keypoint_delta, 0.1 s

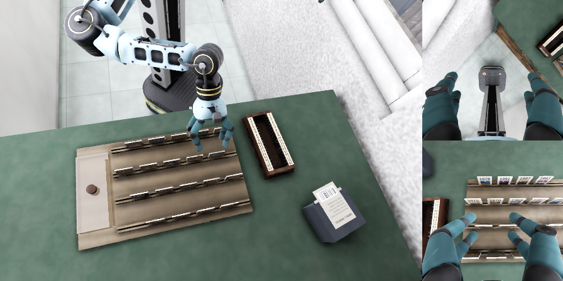R 59 622 264, 12 82 -56, -98 -1 -22, 54, tips 19 -35 131, 19 35 131, -19 35 131, -19 -35 131. L 362 423 679, 0 100 0, -54 0 -84, 112, tips 19 66 131, 19 -66 131, -19 -66 131, -19 66 131. Base. Camera 759, 9 92 39, 100 -10 0

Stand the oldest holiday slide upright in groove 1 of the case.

R523517497503500501503501500t500500500i500500500m500500500r500500500 L500500500499500500499500500 B500500500
